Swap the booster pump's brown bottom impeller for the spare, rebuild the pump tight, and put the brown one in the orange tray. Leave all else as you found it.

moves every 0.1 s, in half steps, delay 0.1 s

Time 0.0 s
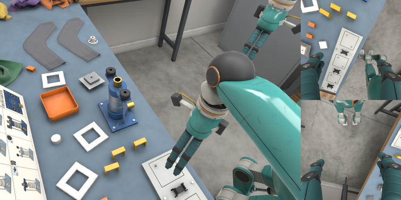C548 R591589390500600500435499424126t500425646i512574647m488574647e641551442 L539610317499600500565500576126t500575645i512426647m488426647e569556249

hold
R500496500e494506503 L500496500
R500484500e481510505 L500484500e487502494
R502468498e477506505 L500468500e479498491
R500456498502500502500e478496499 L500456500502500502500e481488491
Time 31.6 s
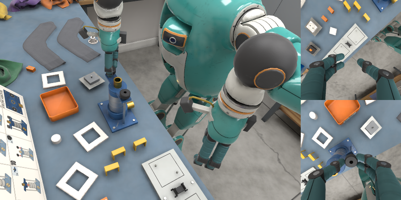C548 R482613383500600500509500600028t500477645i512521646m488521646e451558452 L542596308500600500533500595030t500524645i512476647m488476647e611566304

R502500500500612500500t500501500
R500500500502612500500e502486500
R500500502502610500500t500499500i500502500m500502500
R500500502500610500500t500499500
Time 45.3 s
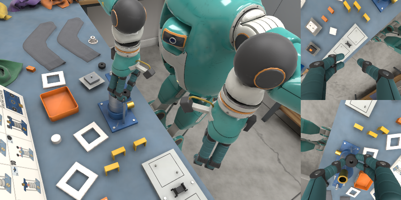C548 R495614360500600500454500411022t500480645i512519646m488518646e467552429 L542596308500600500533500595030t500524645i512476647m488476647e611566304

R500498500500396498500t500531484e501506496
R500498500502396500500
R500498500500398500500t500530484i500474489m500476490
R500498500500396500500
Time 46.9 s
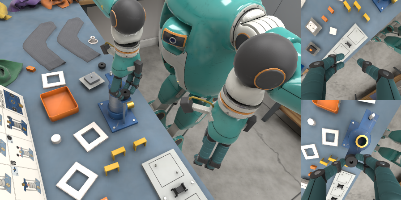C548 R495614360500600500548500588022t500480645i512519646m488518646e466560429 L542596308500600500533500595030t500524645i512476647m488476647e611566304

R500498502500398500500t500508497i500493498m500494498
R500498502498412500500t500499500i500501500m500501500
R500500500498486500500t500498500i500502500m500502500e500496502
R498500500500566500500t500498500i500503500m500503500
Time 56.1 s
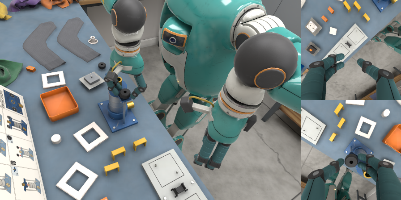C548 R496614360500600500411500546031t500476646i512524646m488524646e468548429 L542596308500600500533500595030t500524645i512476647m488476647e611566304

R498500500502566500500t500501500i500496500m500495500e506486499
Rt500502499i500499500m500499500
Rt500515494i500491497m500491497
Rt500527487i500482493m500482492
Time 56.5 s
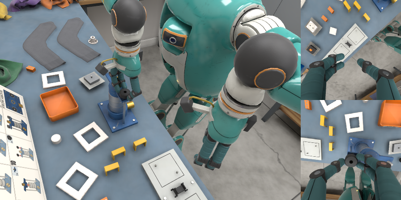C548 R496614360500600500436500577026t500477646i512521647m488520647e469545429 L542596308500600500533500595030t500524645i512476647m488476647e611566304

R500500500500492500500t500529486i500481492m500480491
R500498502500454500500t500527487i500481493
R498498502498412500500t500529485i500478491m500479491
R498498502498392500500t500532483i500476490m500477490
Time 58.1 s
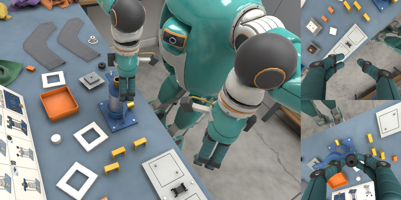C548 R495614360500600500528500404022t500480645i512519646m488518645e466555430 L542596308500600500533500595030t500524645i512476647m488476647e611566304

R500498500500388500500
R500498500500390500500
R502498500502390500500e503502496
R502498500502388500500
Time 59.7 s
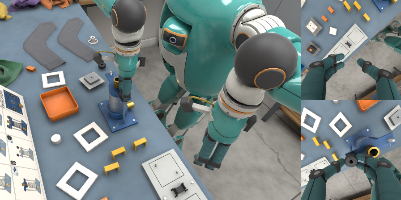C548 R496614360500600500499500600027t500477645i512521646m488520646e466561429 L542596308500600500533500595030t500524645i512476647m488476647e611565304

R498500500500610502500m500502500
R500500500500610500500i500501500
R500500502500612500500t500499500m500501500e500492502
R500500502500610500500i500501500m500502500
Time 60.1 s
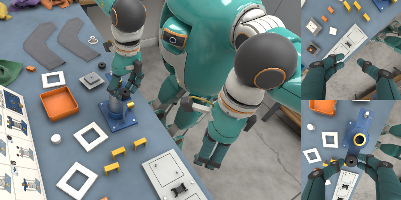C548 R495613360500600500573500569030t500476645i512524646m488523646e466559429 L542596308500600500533500595030t500524645i512476647m488476647e611566304

R498500500500610500500t500499500
R500502500500610500500t500499500e500492500
R500500502500610500500
R500498502500612500500
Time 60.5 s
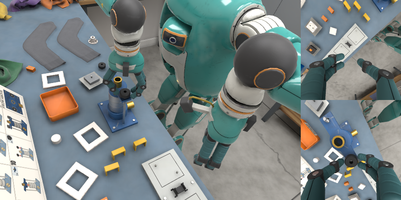C548 R495614360500600500600500493033t500475645i512524646m488524646e466558429 L542596308500600500533500595030t500524645i512476647m488476647e611566304

R500498502500612500500
R500500500500612500500e500488502
R500500500500610500500
R502500500500610500500
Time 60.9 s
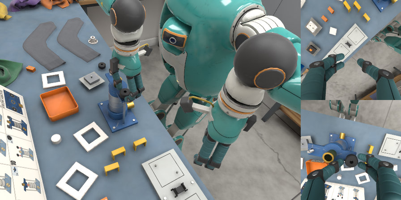C548 R495614360500600500561500421033t500474645i512524646m488524646e466556429 L542596308500600500533500595030t500524645i512476647m488476647e611566304

R502500500500612500500
R502500500500612500500e502488500
R500500500500610500500
R500500500500610500500
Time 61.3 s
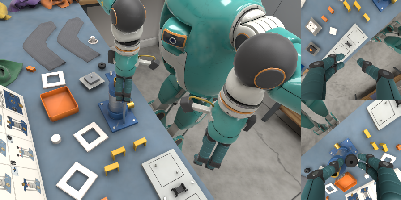C548 R495613360500600500482500402033t500474645i512524646m488524646e466554429 L542596308500600500533500595030t500524645i512476647m488476647e611566304

R502500500500610500500e504486501
R502500500500612500500
R500500500500610500500
R500502500500610500500
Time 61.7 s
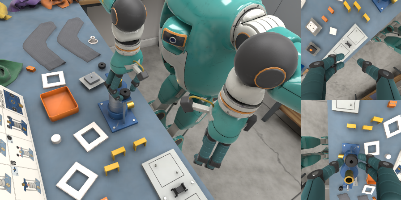C548 R496613360500600500415500447033t500474645i512524646m488524646e467551430 L542596308500600500533500595030t500524645i512476647m488476647e611566304

R500498498500612502500e506482499
R500500498500612500500
R500500498500610500500t500504500i500497500m500497500
R498500500500610500500i500496500e506482499
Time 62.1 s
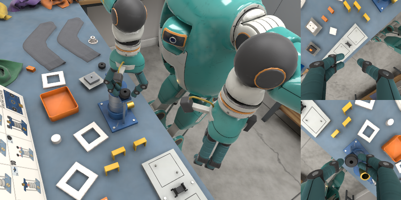C548 R496614360500600500404500528033t500474645i512524646m488524646e468549430 L542596308500600500533500595030t500524645i512476647m488476647e611566304

R498500500500602500500t500504500m500497500
R500500500500564500500t500499500i500496500m500496500
R500500500500524500500t500499500i500496501m500497501
Ri500501501m500497501
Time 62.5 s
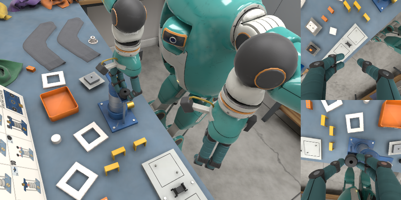C548 R495614360500600500436500577027t500476646i512521646m488521646e469546429 L542596308500600500533500595030t500524645i512476647m488476647e611566304

R500500500t500511497i500494498m500495498
R500500500500490500500t500519493i500488495m500489495
R500500500500452500500t500525489i500482493m500483493
R500500500500412500500e496508499
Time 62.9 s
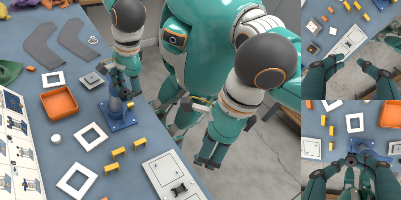C548 R495614360500600500431500572024t500479645i512519646m488519646e469546429 L542596308500600500533500595030t500524645i512476647m488476647e611566304

R500498502500394500500t500524490i500482494m500483494
R500498502500390500500i500482493
R500498502500390500500t500525489i500481493m500481493
R500498502500390500500t500526488i500480492m500480492e498510502
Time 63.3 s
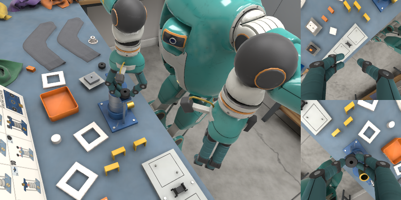C548 R496614360500600500400500502022t500480645i512519646m488519646e467549429 L542596308500600500533500595030t500524645i512476647m488476647e611566304

R500498502500388500500
R500498502500388500500t500528486i500478491m500479491
R498498502500390498500t500529485i500477490m500478490e496510499
R498498502500390498500
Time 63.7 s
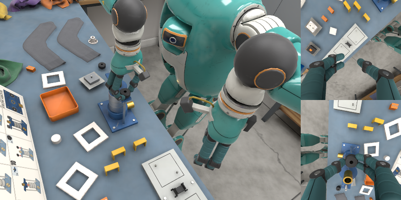C548 R495614360500600500432500427022t500480645i512519646m488519646e467552430 L542596308500600500533500595030t500524645i512476647m488476647e611566304

R498498502500390500500
R498498500500390500500t500530484i500476489m500476490
R498498500500388500500t500531484i500475489e500504500
R498498500500388500500
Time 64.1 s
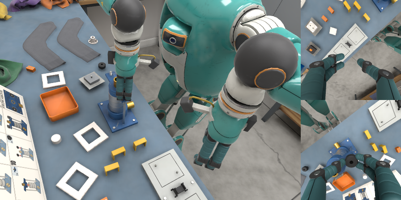C548 R495614360500600500508500400022t500480644i512519646m488519646e466555430 L542596308500600500533500595030t500524645i512476647m488476647e611566304

R500498500500388500500m500475489
R500498500500388500500
R500498500500390500500e500502500
R500498500500390500500
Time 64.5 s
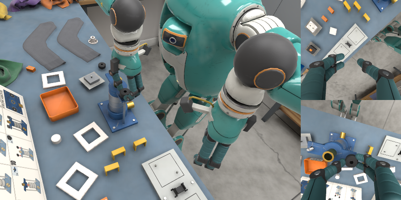C548 R495614360500600500579500439022t500480644i512519646m488519646e466557429 L542596308500600500533500595030t500524645i512476647m488476647e611566304

R500498500500388500500
R500498500500388500500
R500498500500390502500e503500496
R500498500500390502500
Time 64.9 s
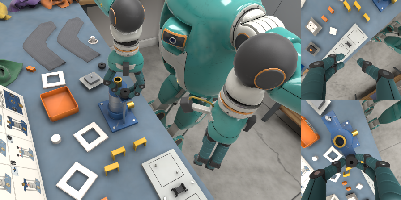C548 R495614360500600500598500518022t500480644i512519646m488519646e466559429 L542596308500600500533500595030t500524645i512476647m488476647e611566304

R500498500500388500500
R500498500500388500500
R502498500500390500500e502498498
R502498500500390500500t500524489i500481493m500481493
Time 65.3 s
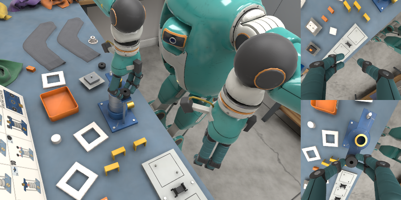C548 R495614360500600500553500585022t500480644i512519646m488519646e466560429 L542596308500600500533500595030t500524645i512476647m488476647e611566304

R502498500500390500500t500509497i500493498m500493498
R500498500500404500500t500499500i500501500m500501500
R500498500500480500500t500498500i500502500m500502500
R500498500500564500500t500497500i500503500m500503500e500492502
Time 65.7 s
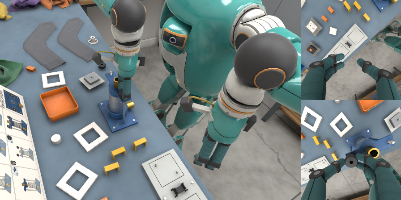C548 R495613360500600500486500599025t500478645i512520646m488520646e466560428 L542596308500600500533500595030t500524645i512476647m488476647e611566304

R500500500500604500500
R498500500500612502500
R498502502500610502500t500500499e498494502
R500500502500610500500t500499500i500502500m500502500
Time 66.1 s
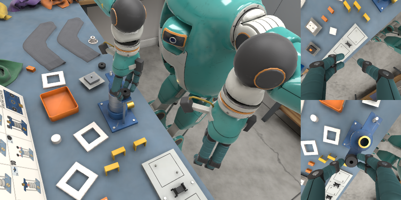C548 R495613360500600500557500582030t500476645i512522646m488522646e466559429 L542596308500600500533500595030t500524645i512476647m488476647e611566304

R500500502500610500500
R500498500500612500500i500502500e500490502
R500500500500610500500m500501500
R500500500500610500500
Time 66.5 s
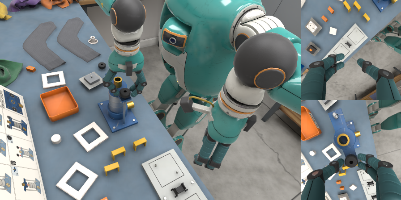C548 R495613360500600500599500513032t500475645i512524646m488524646e466558429 L542596308500600500533500595030t500524645i512476647m488476647e611566304

R500500502500612500500t500499500m500501500
R500500502500612500500e500490502
R500500502500612500500
R500500500500610500500
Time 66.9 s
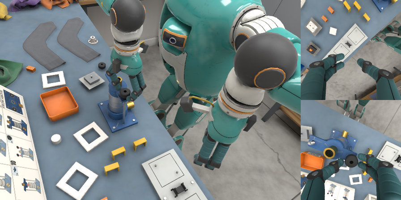C548 R495613360500600500576500435034t500474645i512525646m488525646e466557429 L542596308500600500533500595030t500524645i512476647m488476647e611566304

R502500500500610500500e502490500
R502500500500610500500
R500498500500610500500
R502500500500610500500e502488500
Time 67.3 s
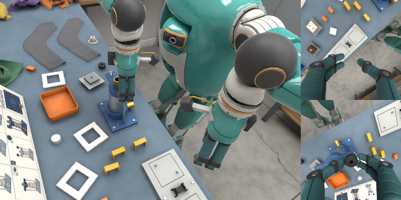C548 R495613360500600500503500400034t500474645i512525646m488525646e466555429 L542596308500600500533500595030t500524645i512476647m488476647e611566304

R502500500500612500500
R500500500500612500500
R500500500500610500500e502490500
R500500498500610500500
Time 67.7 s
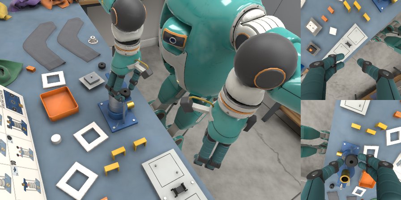C548 R495613360500600500428500431034t500474645i512525646m488525646e466553430 L542596308500600500533500595030t500524645i512476647m488476647e611566304

R500500498500612500500e506482497
R500500500500612500500
R500500500500610500500
R500500500500610500500t500503500i500496500m500497500
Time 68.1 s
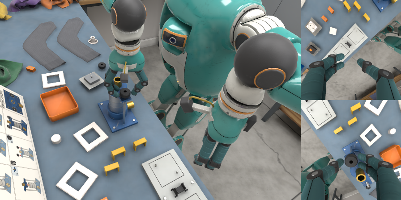C548 R495613360500600500400500507034t500474645i512525646m488525646e467549430 L542596308500600500533500595030t500524645i512476647m488476647e611566304

R500500498500612500500t500504500m500496500e508480497
R500500500500604500500i500495500
R500498500500564500500t500504500i500495500m500496500
R498500500t500499500m500496500
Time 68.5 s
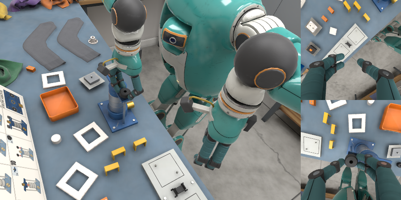C548 R496613360500600500433500574027t500477645i512521647m488521646e468546430 L542596308500600500533500595030t500524645i512476647m488476647e611566304

Rt500506498i500496498m500496499
R500500500500500500500t500519493i500486495m500487496
Rt500525489i500483493m500484494
R500500500500492500500
R500500500500454500500t500523490i500482493m500484494
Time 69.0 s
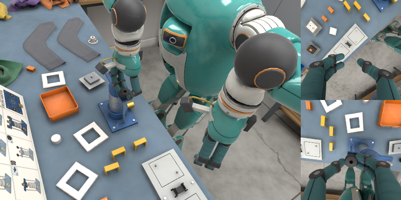C548 R496613360500600500436501577023t500479645i512519646m488518646e469546430 L542596308500600500533500595030t500524645i512476647m488476647e611566304

R500498502500414500500i500481493
R500498502500396500500
R500498500500392500500m500484494e498510498
R500498500500392500500
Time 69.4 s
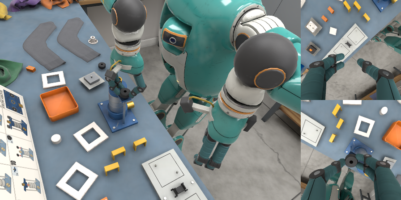C548 R496613360500600500406500534022t500479644i512519646m488518646e468549429 L542596308500600500533500595030t500524645i512476647m488476647e611566304

R500498502500392500500
R500498500500392500500
R500498500500392498500e498508500
R500498500500392498500
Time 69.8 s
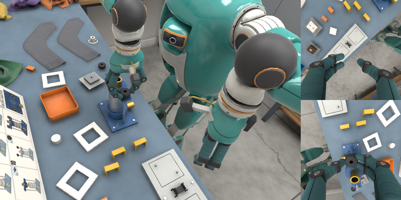C548 R495613360500600500411500455022t500479644i512519646m488518646e467552429 L542596308500600500533500595030t500524645i512476647m488476647e611566304

R500498500500392500500
R500498500500392500500
R500496500500392500500e500504498
R500496500500390498500
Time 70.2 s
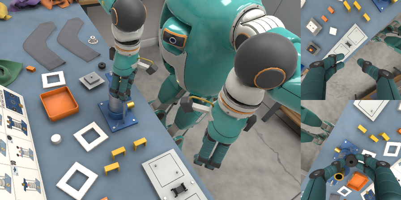C548 R495613360500600500472500404022t500479644i512519646m488518646e466554429 L542596308500600500533500595030t500524645i512476647m488476647e611566304

R500494500500392498500
R500494500500392500500t500526488i500479491m500481492e500502500
R500492500500392500500t500524489i500480492m500482493
R500492500500390500500t500527487i500477491m500480492
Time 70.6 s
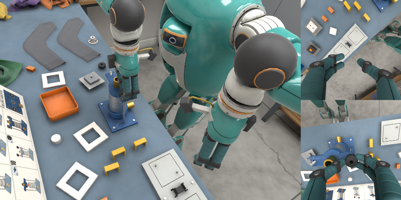C548 R495613360500600500550500414022t500480644i512519646m488518646e466556429 L542596308500600500533500595030t500524645i512476647m488476647e611566304

R500492500500392500500t500530485i500475489m500477490
R500492500500392500500t500531483i500474488m500476489e502500498
R500492500500392500500e502496498
R502492500500392500500e503498496
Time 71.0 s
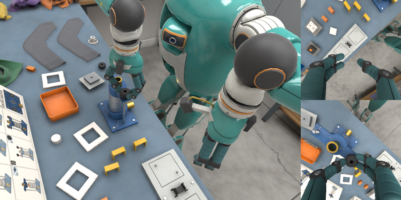C548 R495613360500600500597500478022t500480644i512519646m488518646e466558429 L542596308500600500533500595030t500524645i512476647m488476647e611566304

R500496502500398500500e500504498
R500502500500436500500
R500502500500478500500
Rt500528486i500475489m500477490
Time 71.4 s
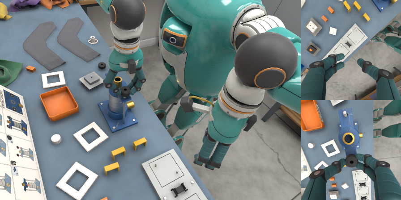C548 R495612360500600500590500544022t500481644i512519646m488518646e466558429 L542596308500600500533500595030t500524645i512476647m488476647e611566304

Rt500523490i500479492m500482493
R500498500t500521491i500480492m500483493
R500484500
R500470502m500483494
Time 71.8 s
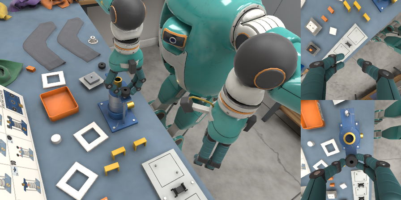C548 R495612360500600500589500545022t500480644i512519646m488518646e466558429 L542596308500600500533500595030t500524645i512476647m488476647e611566304

R499462504500504500500
R501464510500510500500
R500474526500520500500
R502490547500530500500
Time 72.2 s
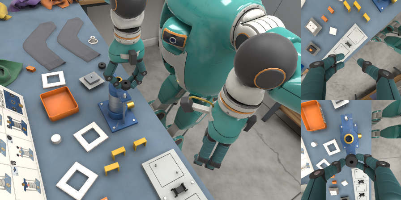C548 R495605361500600500591500542022t500480644i512519646m488519646e466554430 L542596308500600500533500595030t500524645i512476647m488476647e611566304

R500508569500534500500
R502520583502536500500e455504558
R504534589502536500500e457508561
R504546589502536500500t500525489i500478491m500480492e459516563
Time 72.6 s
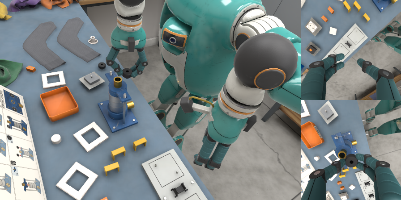C548 R495606375500600500598500518022t500480644i512519646m488519646e458554440 L542596308500600500533500595030t500524645i512476647m488476647e611566304

R502558583500536498500t500528486i500475489m500478490
R502568575500536498500t500531484i500473488m500475489
R501580563502536500500t500528486i500475489m500477490
R501586549502536500500t500523490i500479492m500482493
